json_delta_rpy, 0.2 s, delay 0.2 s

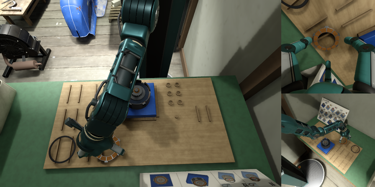R 586 -55 899, -2 0 -100, -74 68 1, 99, tips 0 -58 152, 50 29 153, -50 29 152. Base. Camera 645 93 1450, -45 -12 -89, -24 97 -1

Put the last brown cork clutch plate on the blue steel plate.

{"arm": {"position": {"x": 1.0, "y": -0.5, "z": -2.3}}}
